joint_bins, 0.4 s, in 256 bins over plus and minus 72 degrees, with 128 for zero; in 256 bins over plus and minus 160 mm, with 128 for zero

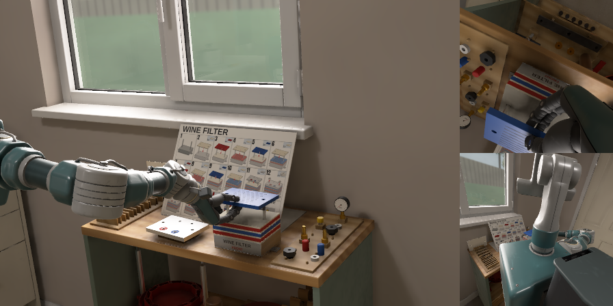R joints 80 75 -97 114 38 -39 -122, 605 -300 140, 99 11 -6, -6 -1 -100, 5, tips 15 37 125, 23 57 125, 6 57 125, -10 43 56, -22 42 51. Torso joints 622. Base. Camera -225 -1524 701, 54 80 -27, 82 -57 -7

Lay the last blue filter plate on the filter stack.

125 127 128 127 123 130 131 0 128 128 128 128 128 128 128 128 128 128 128 128 128 128 128 128 128 128 128
